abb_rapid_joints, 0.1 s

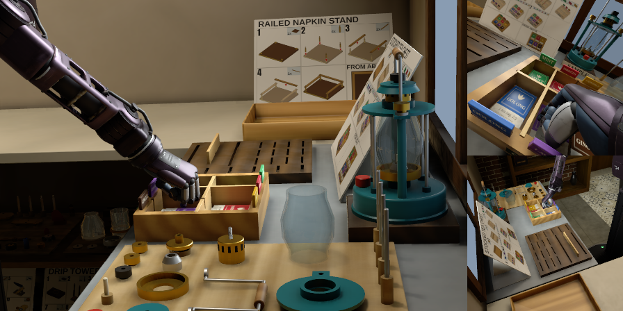R joints 61 74 -110 103 13 -19 101, 420 -305 844, 0 30 -95, 99 -14 -4, 0, tips 18 37 68, 15 39 104, 5 37 62, -9 34 56, -19 32 50. Torso joints 753. Base. Camera 504 -1656 1263, 1 97 -24, 100 -2 -6
MoveAbsJ [61.2,73.6,-109.5,102.6,12.9,-19.3,101.3], vmax, fine, tool0;
g_MoveTo 0.0;
Set_thumb [17.9,36.7,67.7];
Set_index [14.6,39.2,104.3];
Set_middle [5.2,36.9,62.2];
Set_ring [-8.6,34.1,55.9];
Set_little [-18.8,32.4,50.0];
Set_torso [752.7];
Set_base [0.0,0.0,0.0];

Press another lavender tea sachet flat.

MoveAbsJ [61.1,73.2,-109.6,102.1,13.1,-19.3,101.3], vmax, fine, tool0;
Set_thumb [18.2,36.8,67.9];
Set_index [14.1,40.0,104.2];
Set_middle [5.2,36.9,62.1];
Set_ring [-8.7,33.8,56.1];
Set_little [-18.7,32.4,49.9];
Set_base [0.0,0.1,0.0];
